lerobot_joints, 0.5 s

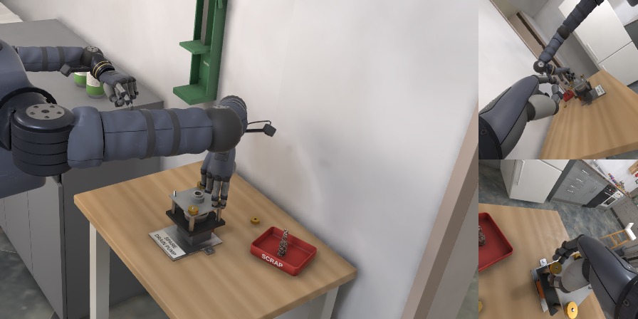R joints 88 17 -108 65 101 -108 -173, 537 -179 132, 1 0 -100, -77 -64 -1, 28, tips 15 25 125, 24 68 125, 6 68 125, -10 40 66, -22 39 60. L joints 40 57 -43 83 141 -72 -88, 502 222 200, 3 -64 -77, -3 77 -64, 0, tips 32 -78 95, 29 -109 121, 6 -40 64, -10 -38 59, -22 -37 55. Torso joints 792. Camera -302 -1082 958, 61 62 -50, 76 -64 12
{"right_j1.pos": 87.6, "right_j2.pos": 17.1, "right_j3.pos": -108.2, "right_j4.pos": 64.6, "right_j5.pos": 100.7, "right_j6.pos": -108.2, "right_j7.pos": -172.5, "right_grip.pos": 30, "right_thumb_x.pos": 15.4, "right_thumb_y.pos": 24.9, "right_thumb_z.pos": 124.6, "right_index_x.pos": 23.8, "right_index_y.pos": 68.3, "right_index_z.pos": 125.2, "right_middle_x.pos": 6.1, "right_middle_y.pos": 68.3, "right_middle_z.pos": 125.4, "right_ring_x.pos": -9.7, "right_ring_y.pos": 40.3, "right_ring_z.pos": 65.9, "right_little_x.pos": -21.5, "right_little_y.pos": 38.8, "right_little_z.pos": 59.7, "left_j1.pos": 39.7, "left_j2.pos": 56.6, "left_j3.pos": -43.5, "left_j4.pos": 82.7, "left_j5.pos": 141.4, "left_j6.pos": -72.0, "left_j7.pos": -87.8, "left_grip.pos": 0, "left_thumb_x.pos": 32.4, "left_thumb_y.pos": -78.0, "left_thumb_z.pos": 94.7, "left_index_x.pos": 29.1, "left_index_y.pos": -109.4, "left_index_z.pos": 121.0, "left_middle_x.pos": 5.7, "left_middle_y.pos": -40.4, "left_middle_z.pos": 63.8, "left_ring_x.pos": -9.6, "left_ring_y.pos": -37.6, "left_ring_z.pos": 59.2, "left_little_x.pos": -21.5, "left_little_y.pos": -37.5, "left_little_z.pos": 54.7, "t1.pos": 792.1}

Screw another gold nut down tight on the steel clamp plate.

{"right_j1.pos": 86.2, "right_j2.pos": 17.4, "right_j3.pos": -106.1, "right_j4.pos": 61.0, "right_j5.pos": 104.3, "right_j6.pos": -108.8, "right_j7.pos": -165.3, "right_grip.pos": 6, "right_thumb_x.pos": 15.0, "right_thumb_y.pos": 33.7, "right_thumb_z.pos": 122.9, "right_index_x.pos": 22.8, "right_index_y.pos": 63.6, "right_index_z.pos": 124.8, "right_middle_x.pos": 6.1, "right_middle_y.pos": 62.2, "right_middle_z.pos": 124.2, "right_ring_x.pos": -9.8, "right_ring_y.pos": 40.2, "right_ring_z.pos": 66.0, "right_little_x.pos": -20.5, "right_little_y.pos": 38.5, "right_little_z.pos": 58.9, "left_j1.pos": 39.7, "left_j2.pos": 56.6, "left_j3.pos": -43.5, "left_j4.pos": 82.7, "left_j5.pos": 141.4, "left_j6.pos": -72.0, "left_j7.pos": -87.8, "left_grip.pos": 0, "left_thumb_x.pos": 32.6, "left_thumb_y.pos": -78.7, "left_thumb_z.pos": 94.0, "left_index_x.pos": 29.0, "left_index_y.pos": -109.9, "left_index_z.pos": 121.9, "left_middle_x.pos": 5.7, "left_middle_y.pos": -40.4, "left_middle_z.pos": 63.7, "left_ring_x.pos": -9.6, "left_ring_y.pos": -37.7, "left_ring_z.pos": 59.0, "left_little_x.pos": -21.3, "left_little_y.pos": -37.5, "left_little_z.pos": 54.7, "t1.pos": 792.1}
